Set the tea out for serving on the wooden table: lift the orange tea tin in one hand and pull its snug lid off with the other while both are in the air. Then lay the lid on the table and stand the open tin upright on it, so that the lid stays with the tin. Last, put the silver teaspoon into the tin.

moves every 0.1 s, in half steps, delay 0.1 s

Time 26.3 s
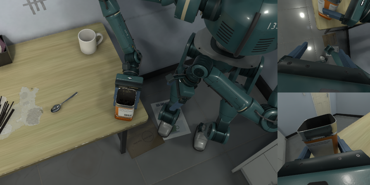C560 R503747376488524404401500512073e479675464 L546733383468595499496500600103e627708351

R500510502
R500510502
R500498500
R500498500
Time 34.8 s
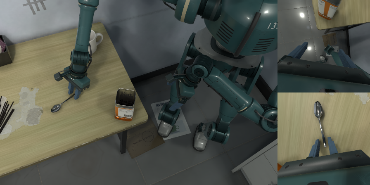C560 R447763396479595476425500566018e476647446 L546733383468595499496500600103e627708351

hold
hold
hold
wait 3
R502494500
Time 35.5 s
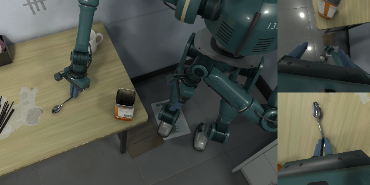C560 R447763396479595476425500566008e476647446 L546733383468595499496500600103e627708351

R504486500
R506472503500502498500
R510462503500504496500e508466515
R516454502499510490500e510464517
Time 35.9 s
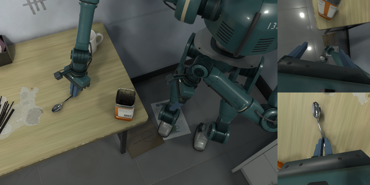C560 R447760397480595477425500566008e476645448 L546733383468595499496500600103e627708351

R520452500500518484500
R522452499500522480500
R527454497499526476500
R531454496499528474500
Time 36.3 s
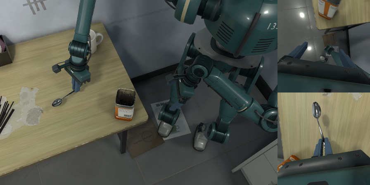C560 R452748396489597478436510576008e479638454 L546733383468595499496500600103e627708351

R533456494499526474500
R533458492499526474500
R533458490499528474500
R533458490499528474500
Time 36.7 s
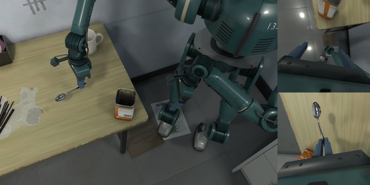C560 R459739395503598478456521587008e481634458 L546733383468595499496500600103e627708351

R536458488501526474500
R538460489499526474500
R538460487499528474500
R538462487499528474500
